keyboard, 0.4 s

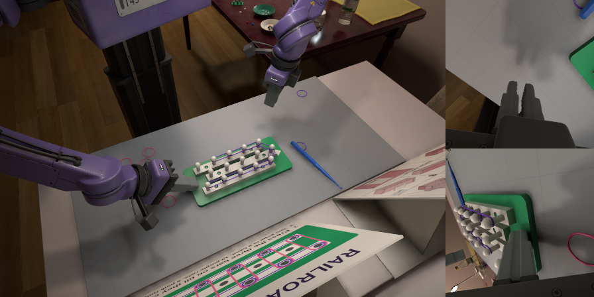R -81 580 343, 71 62 33, -56 78 -27, 0. L 125 533 579, -11 99 5, -48 -1 -88, 9. Base. Camera 612, -1 79 61, 100 1 0

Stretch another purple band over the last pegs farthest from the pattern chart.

L> d58 f13 w63 q15 j1
